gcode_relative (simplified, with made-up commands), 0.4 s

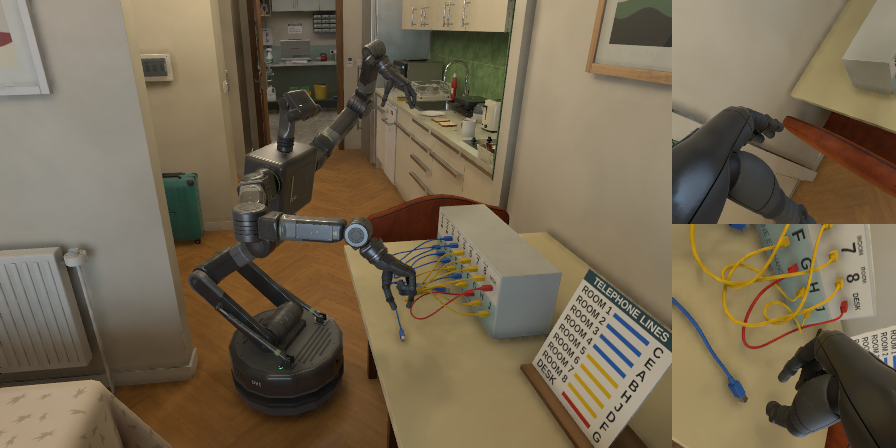R 652 -473 884, 25 -42 -87, 81 59 -5, 13, tips 15 27 124, 15 67 125, 6 43 74, -10 40 66, -21 39 59. L 400 298 1266, 0 0 -100, -100 0 0, 96, tips 15 12 123, 21 -106 124, 4 -106 125, -13 -107 122, -28 -104 102. Base. Camera 905 -1456 1557, -37 84 -40, 92 40 -2

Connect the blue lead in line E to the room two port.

T1 G91 G1 X6.0 Y-7.4 Z-10.1 A3.9 B0.2 C-3.9 S13.2
T2 G91 G1 X-0.2 Y-0.2 Z0.1
